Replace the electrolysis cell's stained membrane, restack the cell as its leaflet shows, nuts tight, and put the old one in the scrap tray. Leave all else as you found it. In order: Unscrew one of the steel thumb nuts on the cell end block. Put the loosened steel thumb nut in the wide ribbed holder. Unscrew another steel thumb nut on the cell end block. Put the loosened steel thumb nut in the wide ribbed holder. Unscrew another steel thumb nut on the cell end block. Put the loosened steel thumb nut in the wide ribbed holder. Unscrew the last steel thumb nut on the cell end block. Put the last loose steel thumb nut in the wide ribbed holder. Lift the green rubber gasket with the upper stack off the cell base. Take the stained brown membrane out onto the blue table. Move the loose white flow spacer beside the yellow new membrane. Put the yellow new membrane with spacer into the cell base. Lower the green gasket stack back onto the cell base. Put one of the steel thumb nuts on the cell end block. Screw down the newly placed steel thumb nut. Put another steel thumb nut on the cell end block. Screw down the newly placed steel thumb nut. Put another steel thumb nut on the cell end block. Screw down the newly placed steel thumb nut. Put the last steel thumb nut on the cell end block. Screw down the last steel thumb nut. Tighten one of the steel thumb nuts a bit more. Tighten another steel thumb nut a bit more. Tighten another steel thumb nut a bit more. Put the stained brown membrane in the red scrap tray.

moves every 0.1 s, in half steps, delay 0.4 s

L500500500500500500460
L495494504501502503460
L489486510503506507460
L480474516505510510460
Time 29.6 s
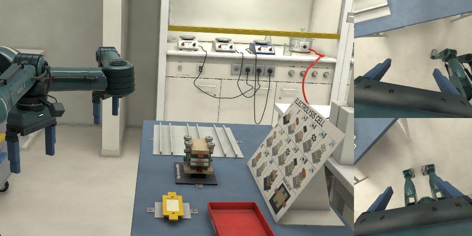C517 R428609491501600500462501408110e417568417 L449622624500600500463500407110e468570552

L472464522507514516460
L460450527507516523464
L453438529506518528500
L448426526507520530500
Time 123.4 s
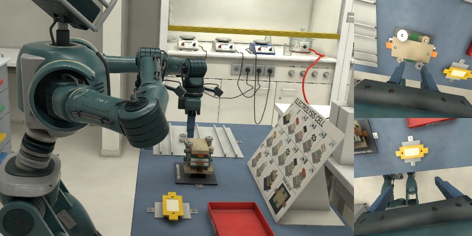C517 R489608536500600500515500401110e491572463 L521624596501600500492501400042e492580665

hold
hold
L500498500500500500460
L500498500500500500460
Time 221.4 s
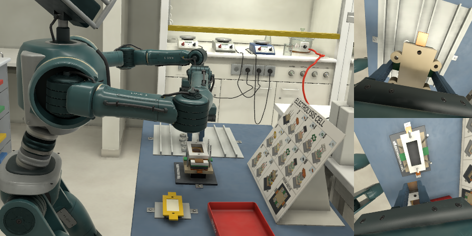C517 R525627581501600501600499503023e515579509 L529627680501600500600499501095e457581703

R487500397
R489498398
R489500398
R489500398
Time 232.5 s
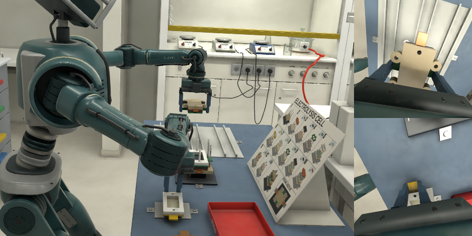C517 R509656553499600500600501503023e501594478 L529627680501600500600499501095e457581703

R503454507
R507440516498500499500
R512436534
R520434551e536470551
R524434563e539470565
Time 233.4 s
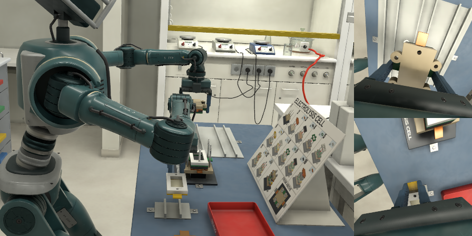C517 R512641560500600500600500502023e506588484 L529627680501600500600499501095e457580703

R526480590
R527492593
R526498594
R526500594501498498500
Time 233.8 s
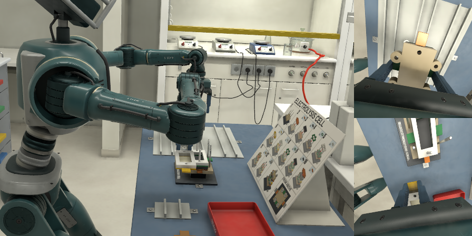C517 R517629575499600500600501502023e513582500 L529627680501600500600499501095e457581703

R526500594
R526500590e489486588
R523498583
R519504567
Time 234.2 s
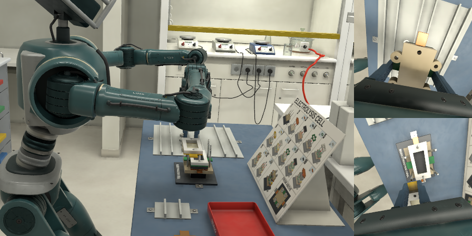C517 R522627594499600499600501503023e516581520 L529627680501600500600499501095e457581703

R513514544
R509518520
R504510505
hold
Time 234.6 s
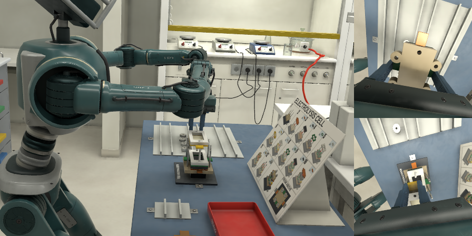C517 R527627613499600500600501503023e514578539 L529627680501600500600499501095e457581703

hold
hold
hold
hold
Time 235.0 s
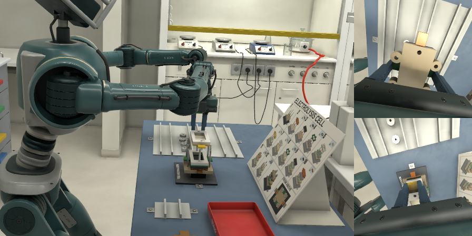C517 R529629619499600500600501503023e512579545 L529627680501600500600499501095e457581703

hold
R500510500
R499520502498502499500
R497522501
R498518499501502498500
R501518498
R500520500500500500500
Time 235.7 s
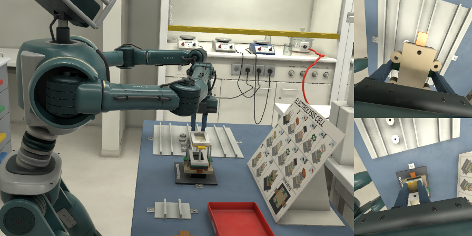C517 R529631619499600500600501503023e512580545 L529627680501600500600499501095e457581703

R499528502
R498534499
R500534500
R500528500
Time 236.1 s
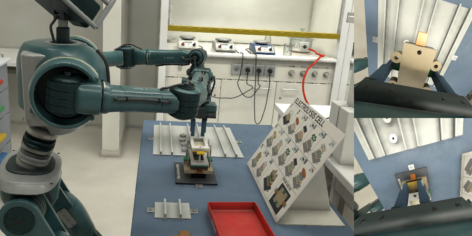C517 R529635619500600500600500502023e512582545 L529627680501600500600499501095e457581703

R500516500
hold
hold
hold
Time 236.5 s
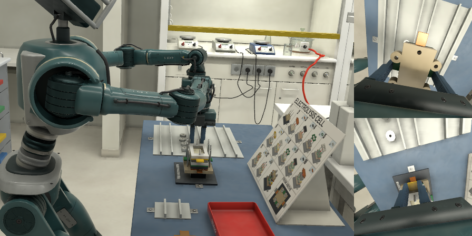C517 R529642619500600500600500502023e512586545 L529627680501600500600499501095e457581703

hold
R498500499500500500519
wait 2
R500500500
hold
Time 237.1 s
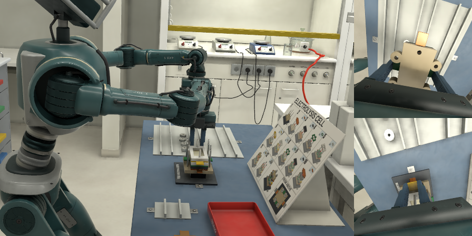C517 R529643619500600500600500502023e512587545 L529627680501600500600499501095e457581703

hold
R500486500
R500464500
R500440500e504466500
R499422497e506454499
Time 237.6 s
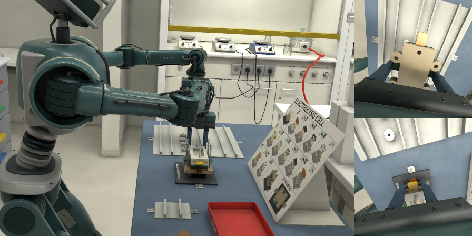C517 R529644619500600500600500502042e512587545 L529627680501600500600499501095e457581703

R497422482
R493436455
R489460424 L499496490
R486480402 L500496474
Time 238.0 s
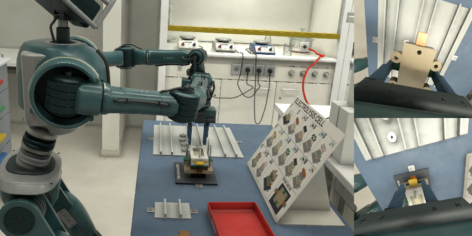C517 R529637619500600500600500502042e512583545 L529627680501600500600499501095e457581703

R484492391 L501496453502500501500
R485496389e504504389 L503496436
R485498389e496500394 L502496421
R483498388e488500395 L501496413
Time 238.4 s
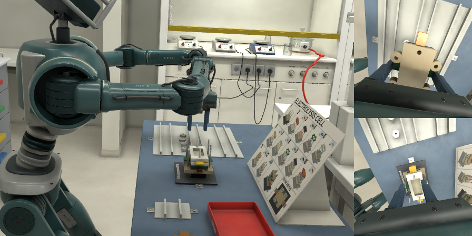C517 R528624611500600500600500502042e515577537 L528627679501600500600499502095e457581703

R481498388e480500393 L501496408
R482496389e472504395 L502496407
R483498388e464506397 L499498407
R485496389e455502396 L502494407
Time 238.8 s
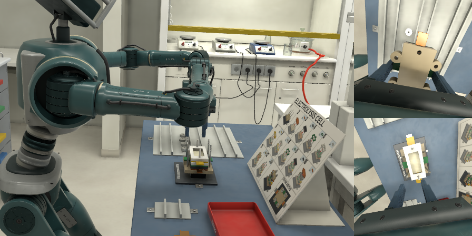C517 R525622588501600501600499502042e516578514 L529627667501600500600499502095e461581700

R484498391e446498398 L502496407
R484498391 L502496407
R483496392 L501496408
R483496392 L501496408
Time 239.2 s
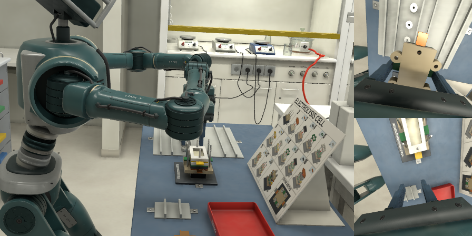C517 R522621565501600500600499502042e511578491 L529627648501600500600499502095e470582694

R486496406 L502496407
R489498427 L502496407
R494498454 L502496411
L502496421
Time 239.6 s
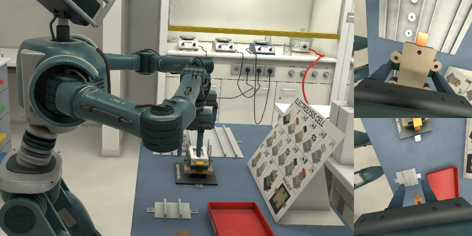C517 R519621542500600500600500502042e498578471 L529627629501600500600499502095e479582684

R499500494 L501502439
L500512460
L499514478
L500506493
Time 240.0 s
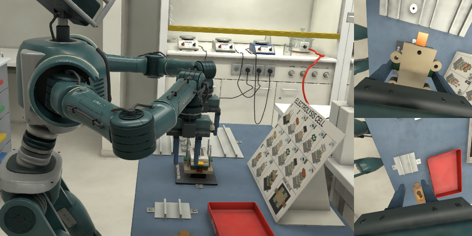C517 R517620526500600500600500502042e485577459 L530627609501600500600499502095e488582672

hold
hold
hold
hold
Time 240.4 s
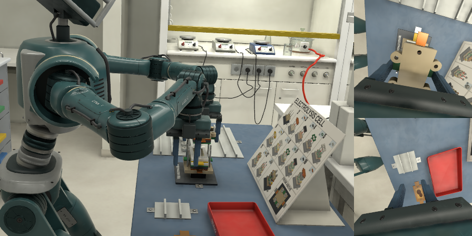C517 R516620526500600500600500502042e485577458 L530629600501600500600499502095e492584664

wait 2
L496510500
L494520498
L494524501
L497518501
L500514500
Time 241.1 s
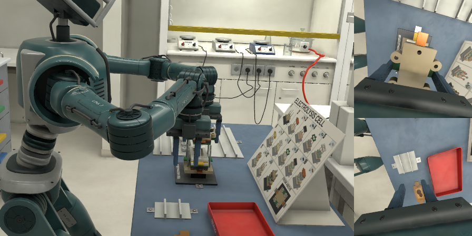C517 R516620526500600500600500502042e485577458 L530629600501600500600499502095e492584664

L500512500
L500512500
L500514500
L500514500
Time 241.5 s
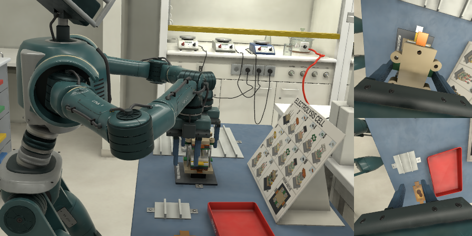C517 R516620526500600500600500502042e485577458 L529634600501600500600499502095e491586665

L498514499
L498512499
L500510500
L500506500
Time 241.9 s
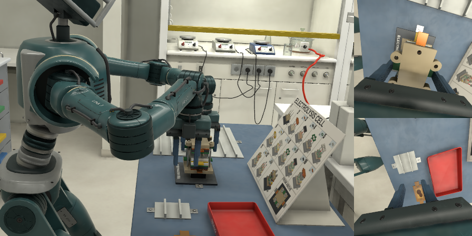C517 R516620526500600500600500502042e485577458 L529637600501600500600499502095e491588665

hold
hold
hold
hold
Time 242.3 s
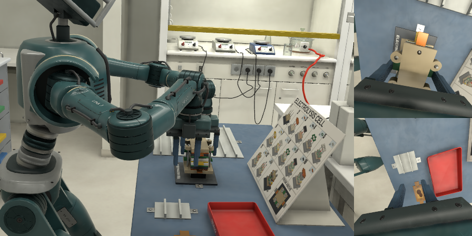C517 R516620526500600500600500502042e485577458 L529641600501600500600499502095e490589665

L500502500500500500515
hold
hold
hold
L500490500
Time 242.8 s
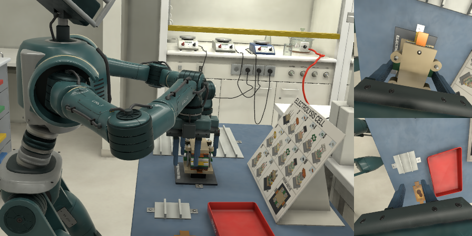C517 R516620526500600500600500502042e485577458 L529641600500600500600500501095e490589665

L500474500
L500456500
L498442499
L498440499
